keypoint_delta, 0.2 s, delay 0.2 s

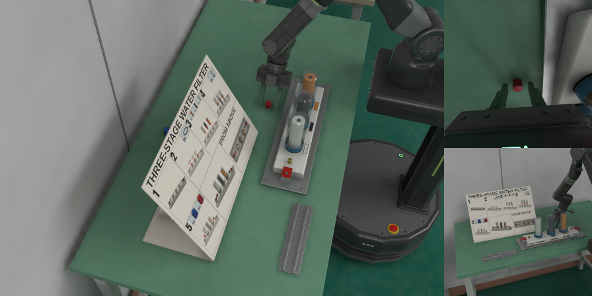R 152 1226 1142, -14 93 -35, 92 0 -39, 42. Base. Camera 1248, -1 79 61, 100 1 0

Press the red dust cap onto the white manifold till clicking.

R500501500537501484464501515 B500500500
